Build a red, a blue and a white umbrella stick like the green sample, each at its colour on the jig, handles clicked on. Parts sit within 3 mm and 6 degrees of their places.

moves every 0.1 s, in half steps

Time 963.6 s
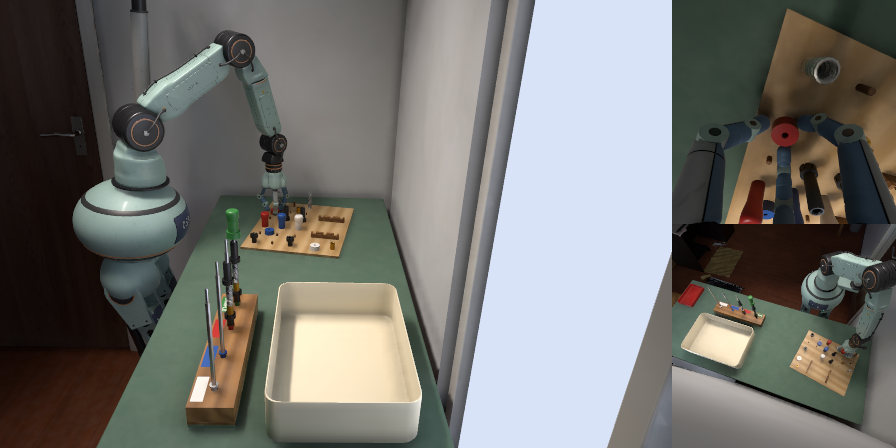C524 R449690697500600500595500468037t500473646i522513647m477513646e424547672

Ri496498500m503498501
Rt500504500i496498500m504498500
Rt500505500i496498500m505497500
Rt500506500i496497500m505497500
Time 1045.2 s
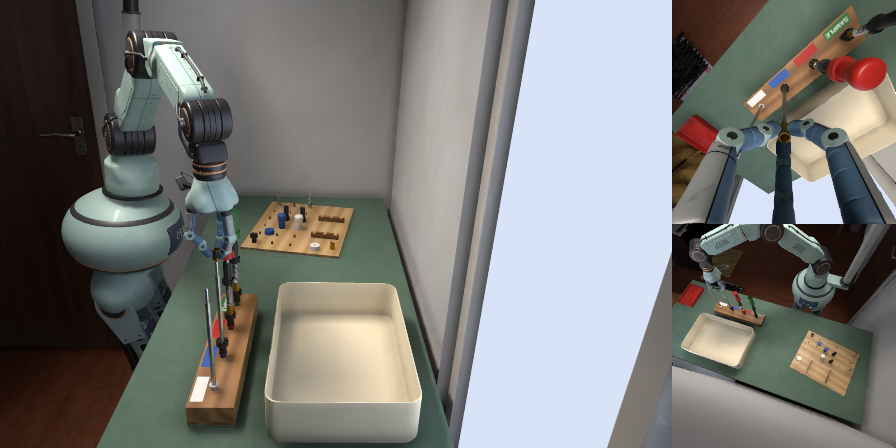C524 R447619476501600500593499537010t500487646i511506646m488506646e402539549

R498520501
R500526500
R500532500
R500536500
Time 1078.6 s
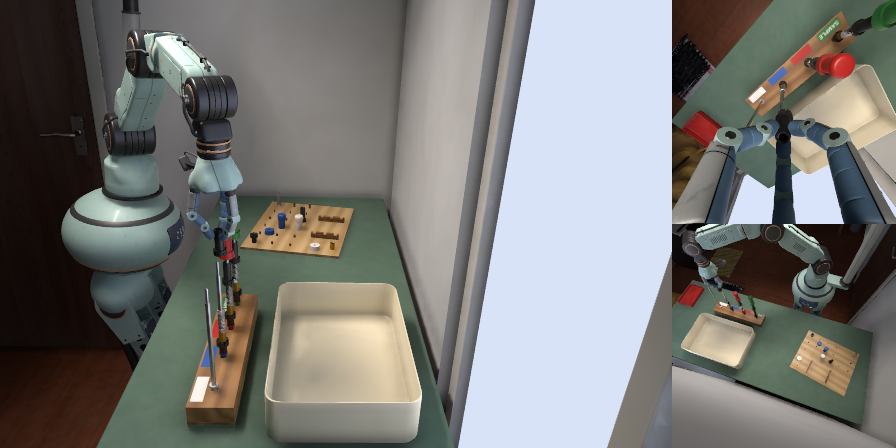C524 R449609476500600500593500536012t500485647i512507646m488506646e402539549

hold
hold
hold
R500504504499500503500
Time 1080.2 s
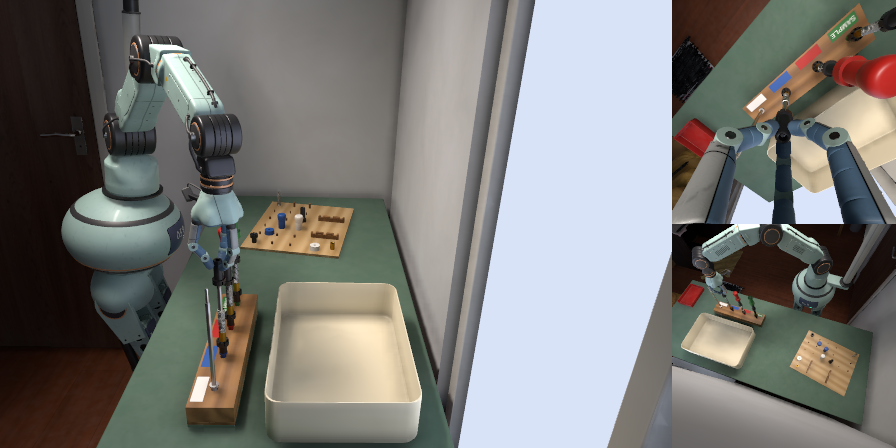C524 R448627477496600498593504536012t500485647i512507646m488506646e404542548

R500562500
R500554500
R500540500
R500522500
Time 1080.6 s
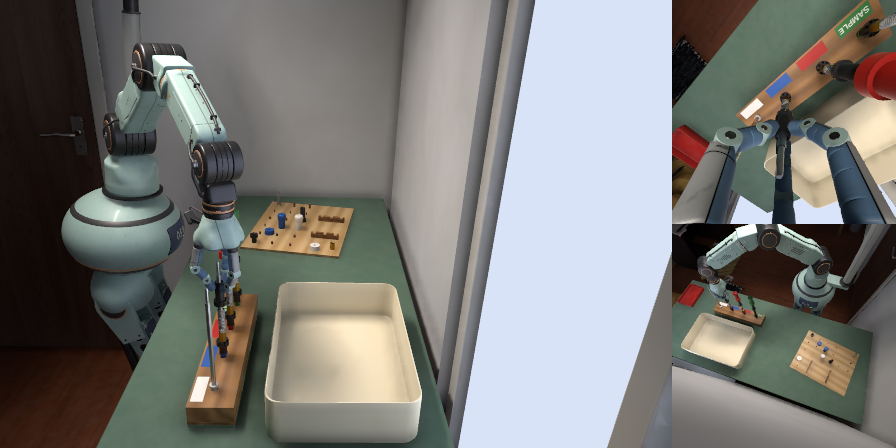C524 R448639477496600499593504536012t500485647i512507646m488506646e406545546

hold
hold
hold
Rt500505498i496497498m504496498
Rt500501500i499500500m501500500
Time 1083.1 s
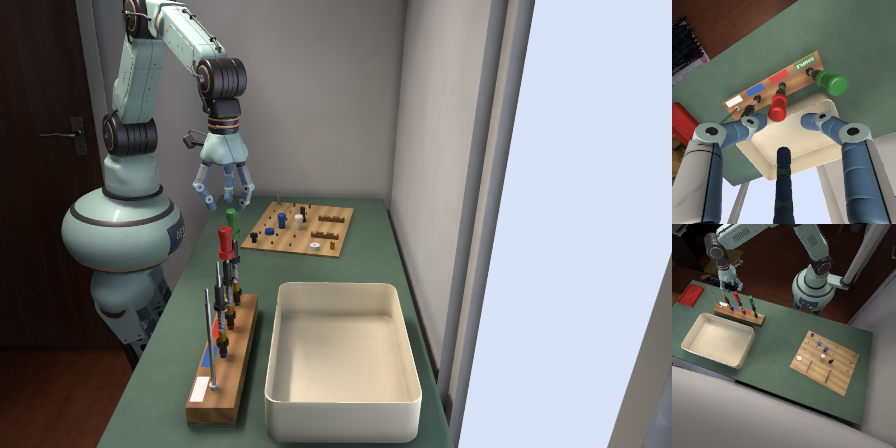C524 R448605508499600499582501558045t500469646i527515646m474515646e396520571

R496504607503482501500
R496508607503484501500
R498510607502484499500
R498510607502482499500
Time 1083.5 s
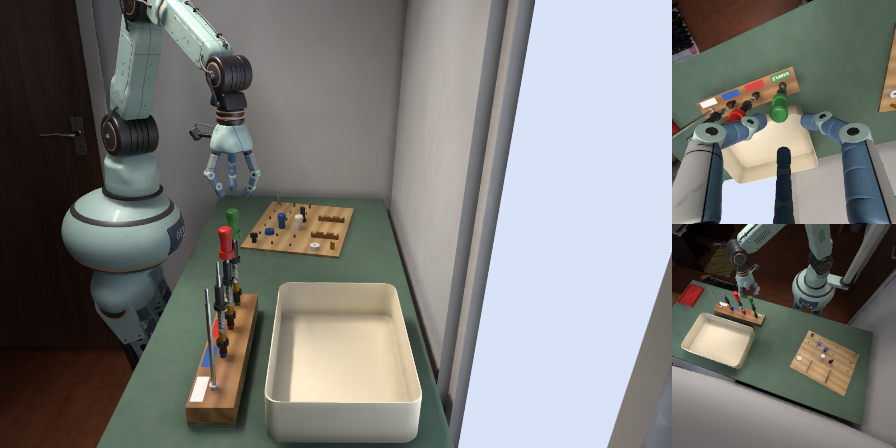C524 R447607532500600499573501568045t500469646i527515646m474515646e389512586

R497510605503482501500
R497512605503484501500
R498518607502484499500
R500522606502482499500
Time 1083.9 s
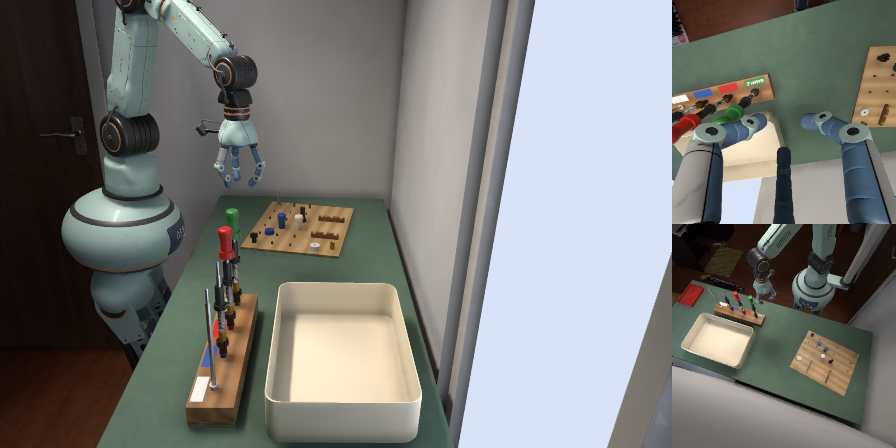C524 R446610552500600499565501576045t500469646i527515646m474515646e382508597

R499528604502482499500
R500532601502482499500
R501538599502482499500
R503544598503482501500
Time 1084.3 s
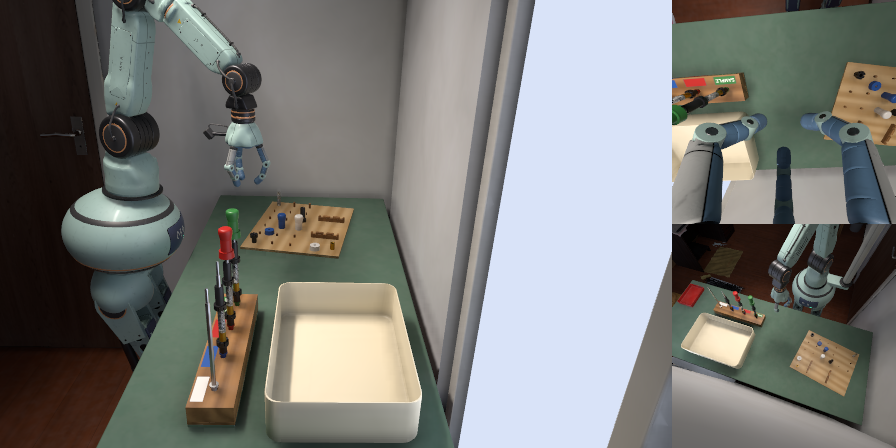C524 R445617575500600499554501584045t500469646i527515646m474515646e378507603

R504548595503482501500
R503554592502484499500
R504558589504484499500
R505560588504484499500
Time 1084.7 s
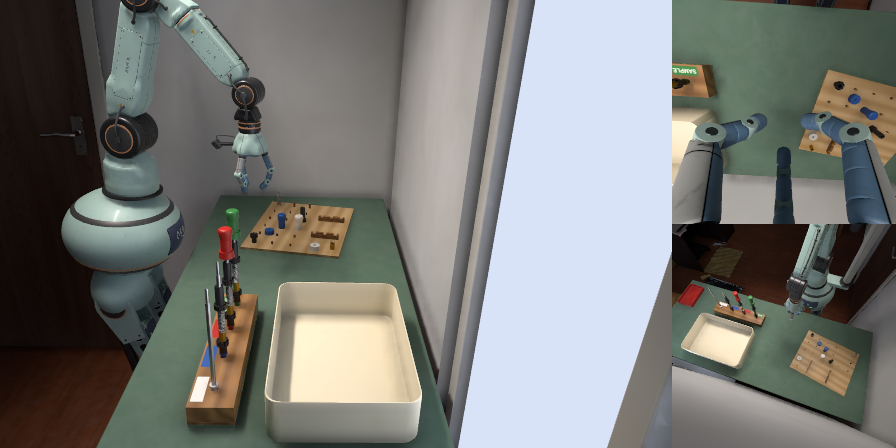C524 R446631598500600499541501591045t500469646i527515646m474515646e382508606

R506562590502484499500
R506564590502486499500
R505564588502488499500
R505564587502488499500
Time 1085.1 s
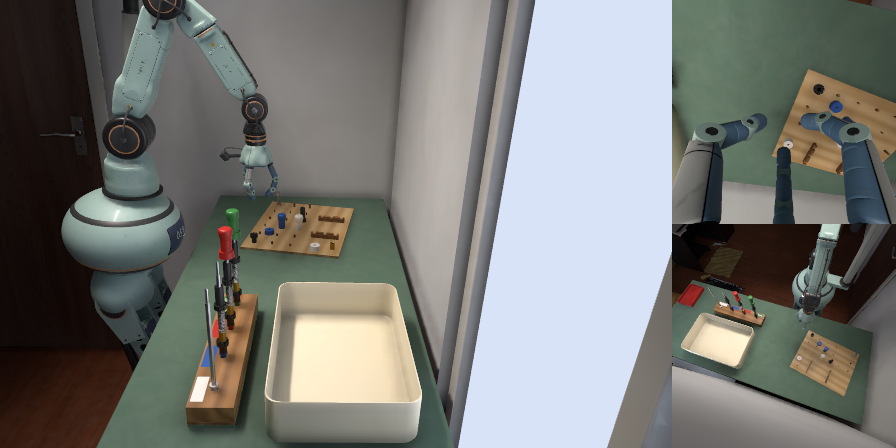C524 R446644617500600499531501595045t500469646i527515646m474515646e393511610

R505566587502490499500
R507566586502492499500
R508568585502494499500
R508570585504496499500
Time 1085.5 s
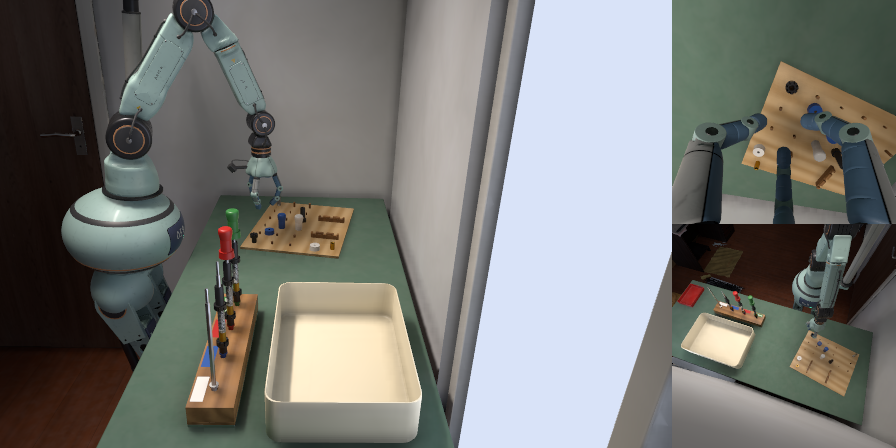C524 R447657634500600498526502597045t500469646i527515646m474515646e407519620

R507566581504496500500
R506560573502496499500
R506550558
R505538545
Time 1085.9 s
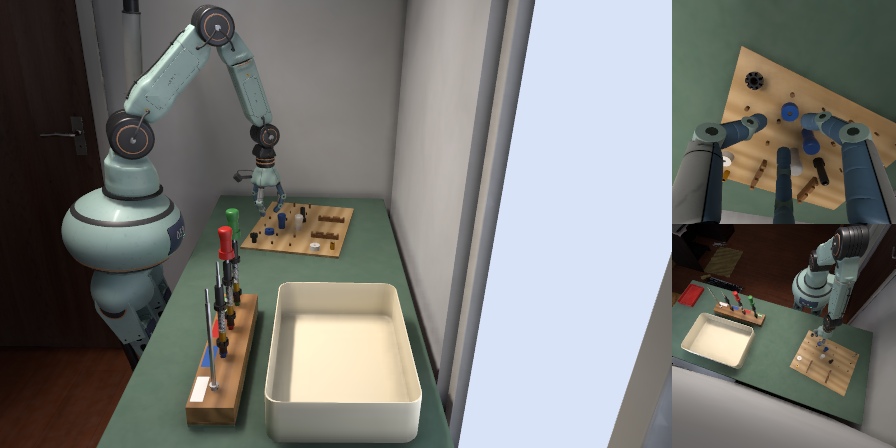C524 R448670650500600499523501597045t500469646i527515646m474515646e417528632

R504522526
R500510511
hold
hold
hold
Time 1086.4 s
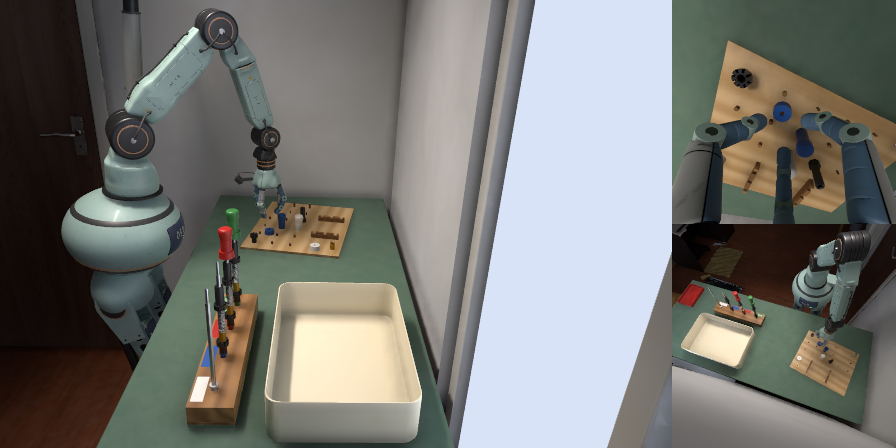C524 R448673653500600499523500597045t500469646i527515646m474515646e419531635

R504514499501494502500
R507526497503492501500
R507536497502494499500
R502542499
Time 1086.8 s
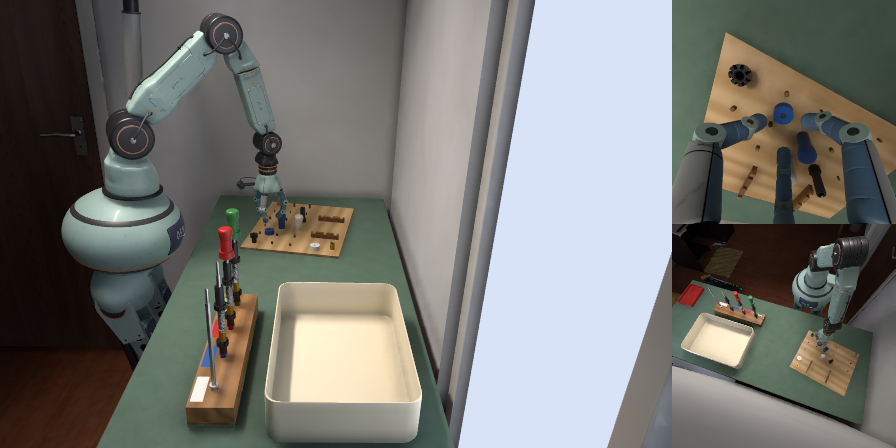C524 R450678653500600501519500598045t500469646i527515646m474515646e422534636

R500546500
R500544500
R500538500
R500530500
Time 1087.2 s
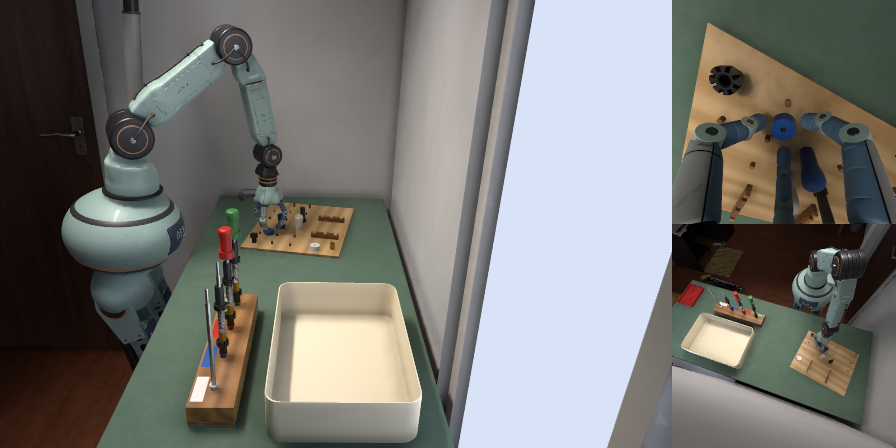C524 R450687653500600500519500598045t500469646i527515646m474515646e428542638

R500518500
hold
hold
hold
Rt500505500i496498500m504498500
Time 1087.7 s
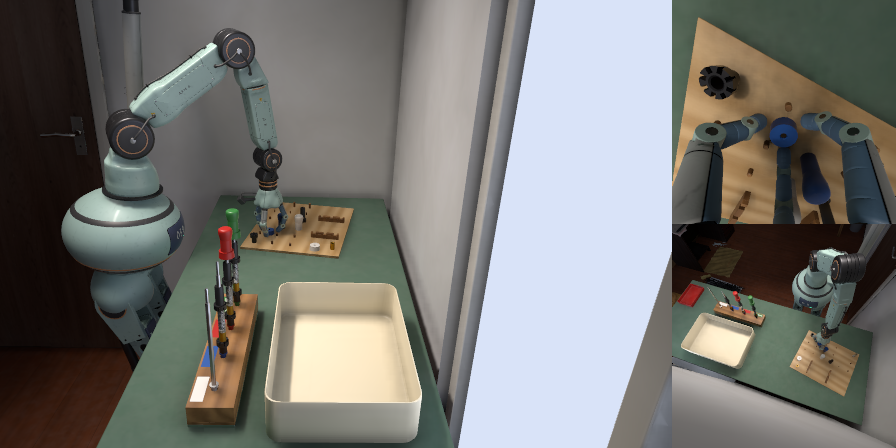C524 R450690653500600500519500598045t500469646i527515646m474515646e429544639

hold
Rt500505500
Rt500505500i496498500m504498500
Rt500505500i496498500m504498500
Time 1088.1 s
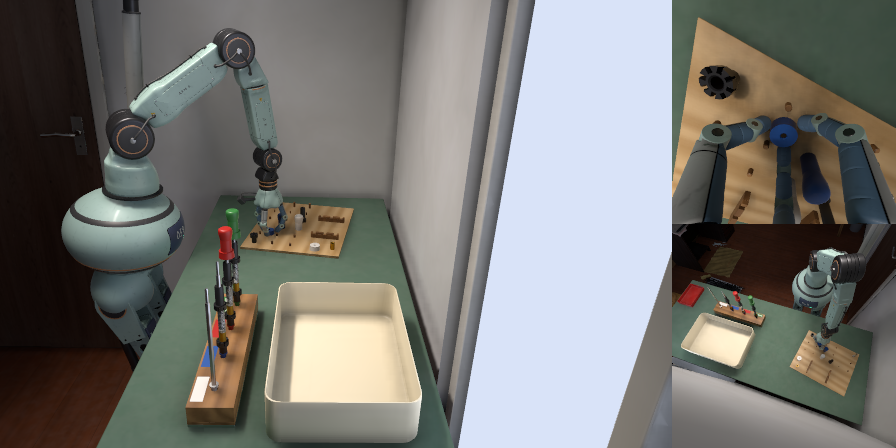C524 R450690653500600500519500598036t500475646i523513646m477513646e429544639

Rt500505500
Rt500505500i496498500m504498500
Rt500501499i498499499m502499499
Rt500504498i494497497m506496497
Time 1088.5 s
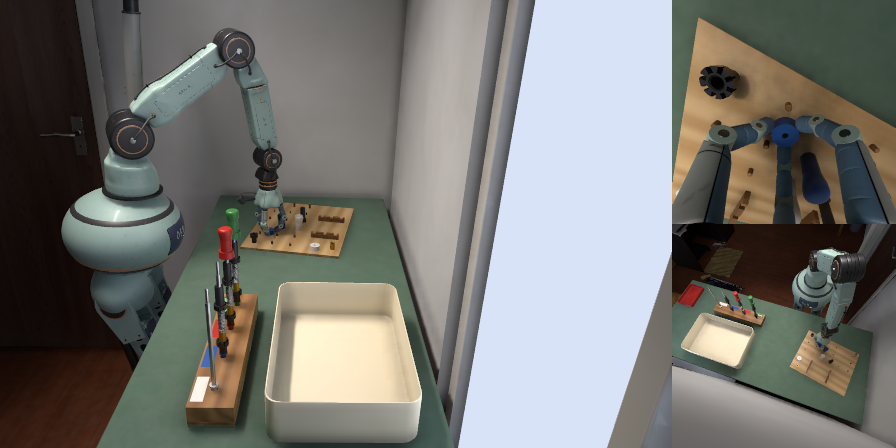C524 R450690653500600500519500598029t500479647i520512647m480512647e429543639

Rt500507496i490494495m510494495
Rt500508496i489494495m511494495
Rt500508497
hold
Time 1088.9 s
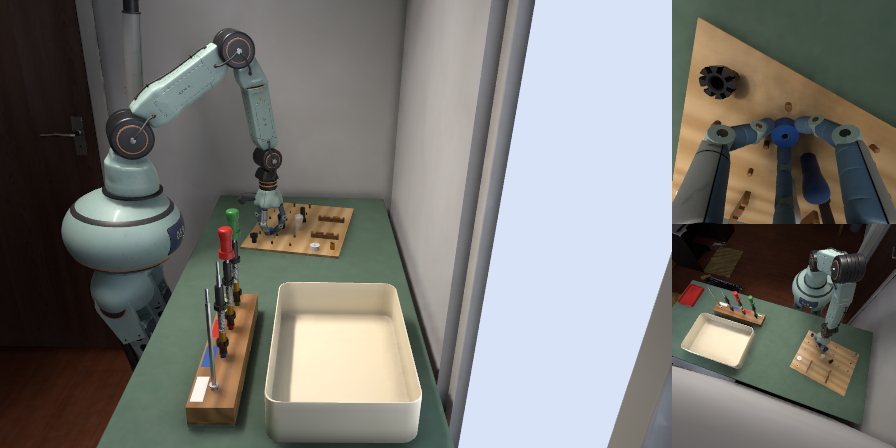C524 R450690653500600500519500598027t500480646i520511646m481511646e429544639

hold
R500484500
R500464500
R499442498
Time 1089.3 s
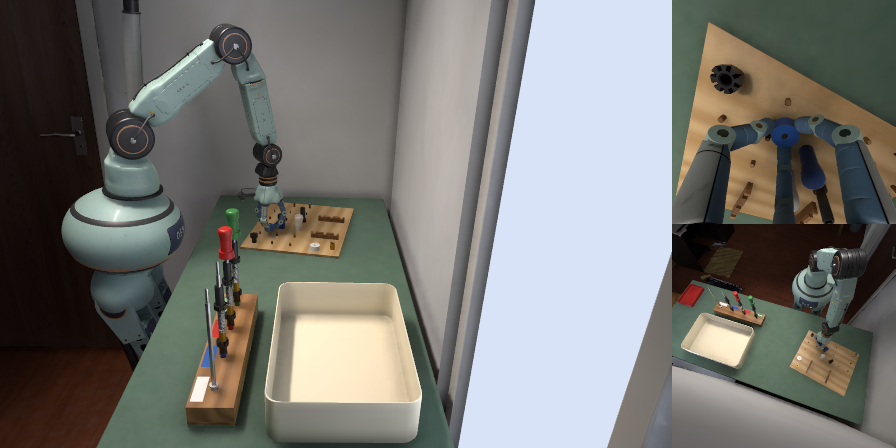C524 R450684653500600500519500598027t500480646i520511646m481511646e427540638

R501424491
R505414474498504501500
R508412456498508501500
R514420438500510500500
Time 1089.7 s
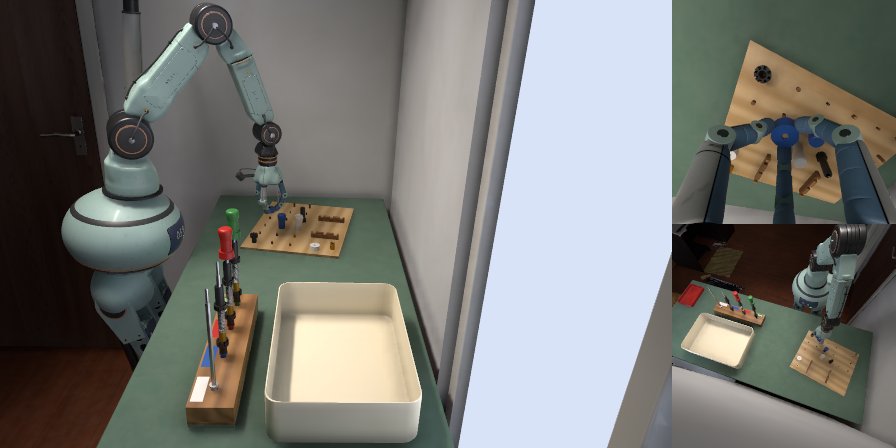C524 R451666646500600500523500597027t500480646i520511646m481511646e416527630

R515430425501512502500
R515432420499514503500
R516434418498514501500
R516438416497514499500
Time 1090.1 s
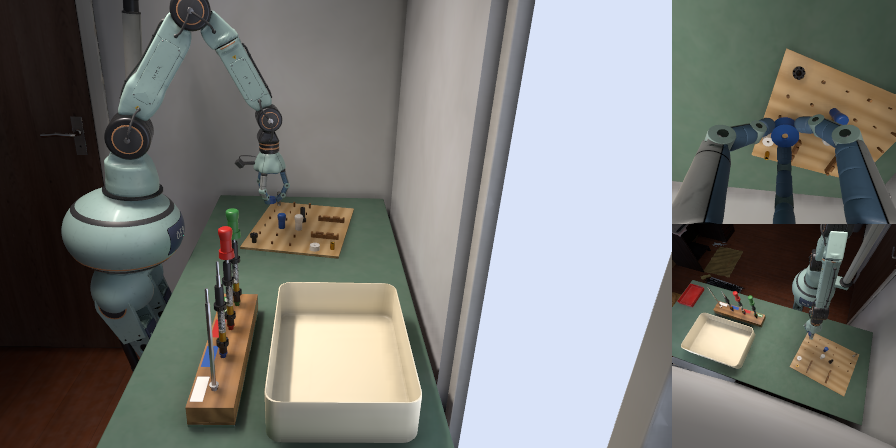C524 R455651628500600501533499595027t500480646i520511646m481511646e407518617

R515442414498514501500
R515444410498516501500
R516446407498518501500
R516452407498518501500
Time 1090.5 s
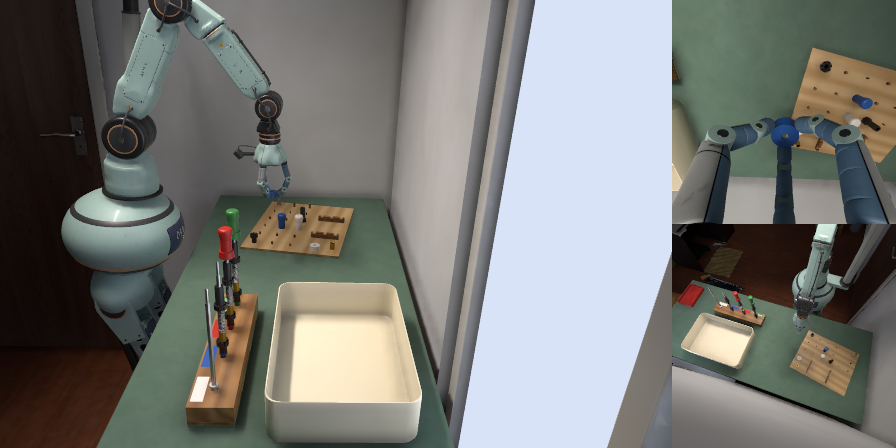C524 R457640611500600501542499591027t500480646i520511646m481511646e398513608

R518456404498518501500
R515460403496518501500
R517460403496520501500
R517462403497520499500i489496496m509493496
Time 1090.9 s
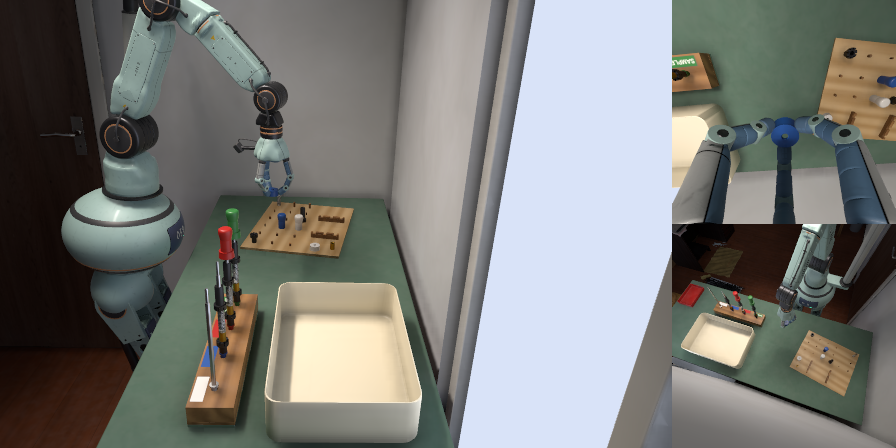C524 R461629587500600501557500583027t500480646i520511646m481511646e395512602

R516462401497520499500
R513464400498520501500
R511466399498520501500
R511470399498520501500
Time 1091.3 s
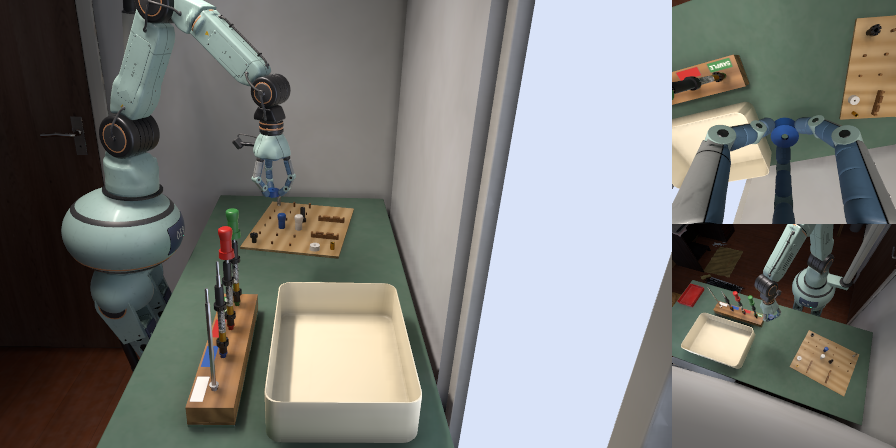C524 R464621565500600501568500573027t500480646i519512646m480511646e396513596

R509472399498522501500i491494496m511494495
R506474398498522501500
R505476399498520501500
R503478395497520499500
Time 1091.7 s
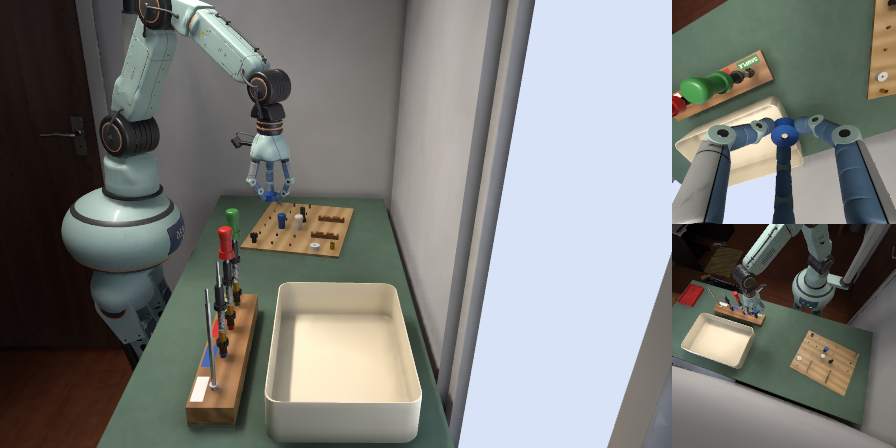C524 R465616545499600501578500563027t500480646i519511646m481511646e399516587

R501480396497520499500
R497484396498520501500
R493490397498518501500
R488494395499516498500
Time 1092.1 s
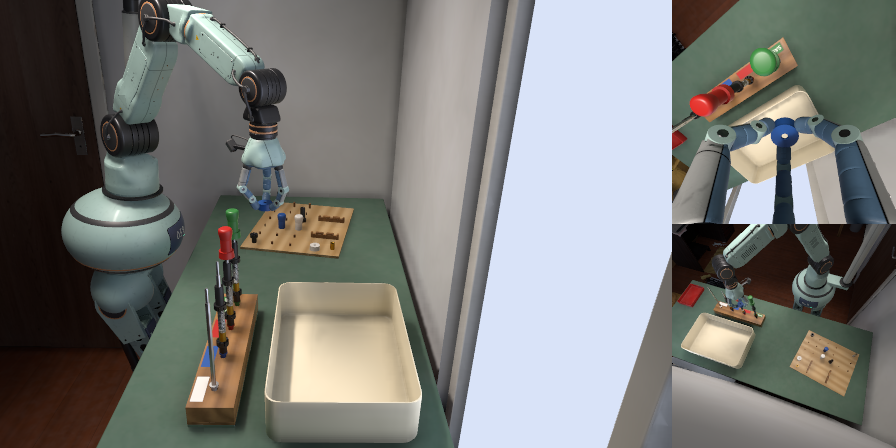C524 R465612522499600500586500550027t500480646i519511646m481511646e403522576

R484498396499516498500
R479504399498514501500
R474510398498510501500
R468514401498508501500
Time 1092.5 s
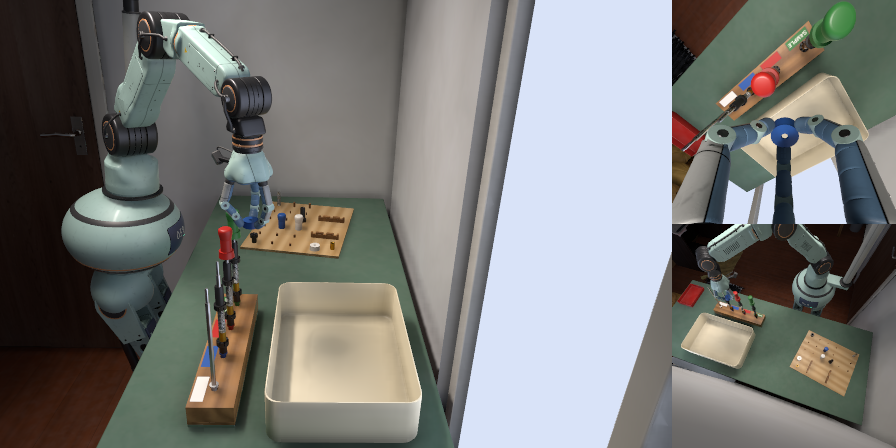C524 R460613497500600501591500541027t500480646i519511646m481511646e405530562

R466518404498506501500
R465520413497504499500
R467518425497504499500
R475514443
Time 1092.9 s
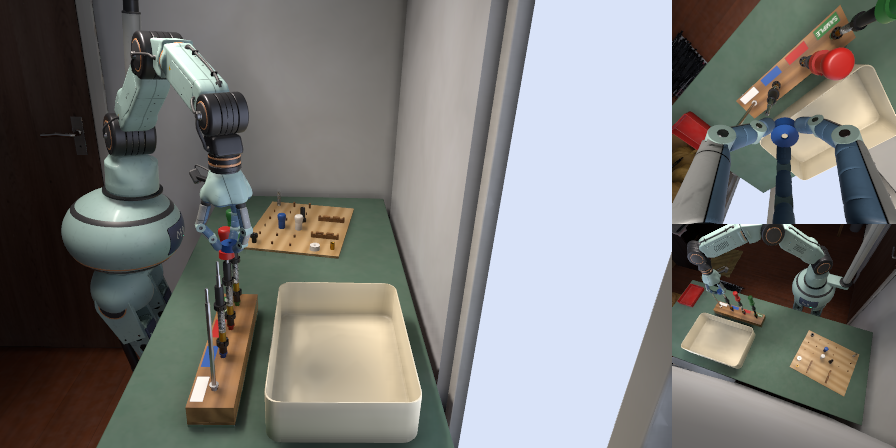C524 R452617478500600500593500537027t500480646i519511646m481511646e404539550

R484510461
R492504480
R498502494500500500500
hold
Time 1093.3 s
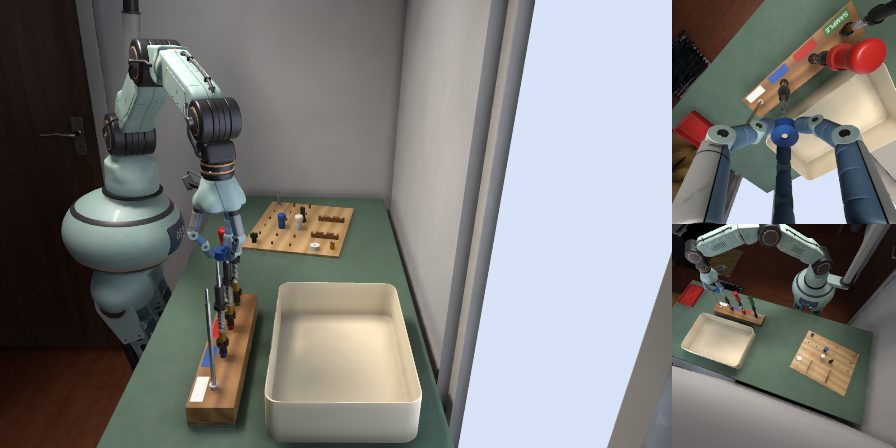C524 R451618474500600500593500537027t500480646i519511646m481511646e404543546

hold
R495502504
R490506506m511495495
R485510510
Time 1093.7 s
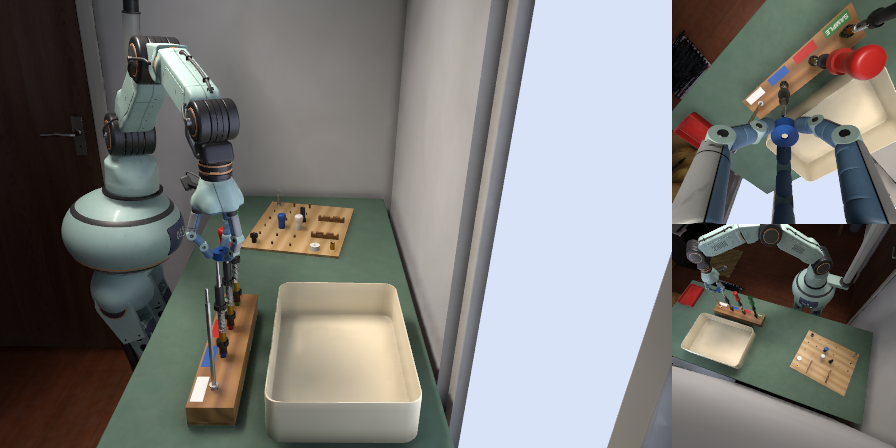C524 R450619475500600500593500537027t500480646i519511646m481511646e403541547

R483514511
R488520507
R496526501
R500526500
